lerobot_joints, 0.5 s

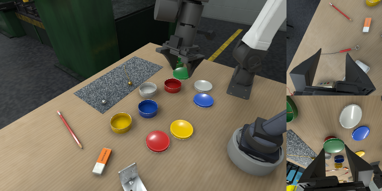R joints 36 -13 127 54 80 -39, 242 -165 918, 6 26 -97, -97 24 0, 61. L joints -36 -13 123 55 60 69, 334 347 987, 47 -28 -84, -88 -25 -41, 75. Camera 96 298 1230, 41 -62 -67, -85 -52 -4
{"right_j1.pos": 36.1, "right_j2.pos": -12.6, "right_j3.pos": 126.9, "right_j4.pos": 54.0, "right_j5.pos": 80.2, "right_j6.pos": -39.2, "right_grip.pos": 82, "left_j1.pos": -35.6, "left_j2.pos": -12.6, "left_j3.pos": 122.6, "left_j4.pos": 55.1, "left_j5.pos": 60.0, "left_j6.pos": 69.4, "left_grip.pos": 100}

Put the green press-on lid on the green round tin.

{"right_j1.pos": 20.7, "right_j2.pos": -9.3, "right_j3.pos": 124.2, "right_j4.pos": 55.4, "right_j5.pos": 82.6, "right_j6.pos": -35.6, "right_grip.pos": 68, "left_j1.pos": -35.6, "left_j2.pos": -12.6, "left_j3.pos": 122.6, "left_j4.pos": 55.1, "left_j5.pos": 60.0, "left_j6.pos": 69.4, "left_grip.pos": 100}
